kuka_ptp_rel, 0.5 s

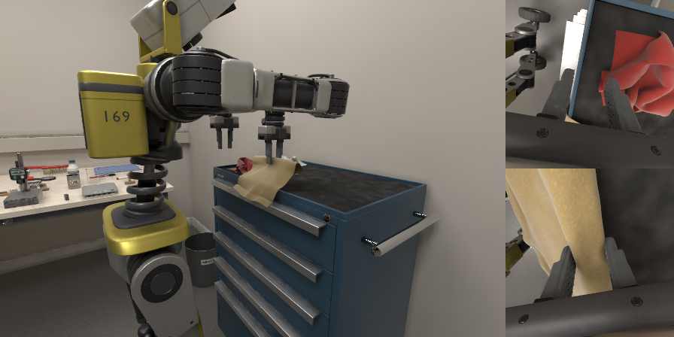R joints 88 9 -86 88 -92 94 -11, 419 31 473, 0 0 -100, 100 0 0, 33. L joints 95 70 -86 124 -84 96 -35, 351 273 506, 0 0 -100, 100 1 0, 35. Torso joints 484. Base. Camera -117 -626 614, 55 81 -20, 83 -56 0

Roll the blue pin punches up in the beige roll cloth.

R: PTP_REL {A1 4.74, A2 -2.78, A3 2.76, A4 -11.36, A5 2.95, A6 3.90, A7 -8.15}
R: GRIP(28.0)
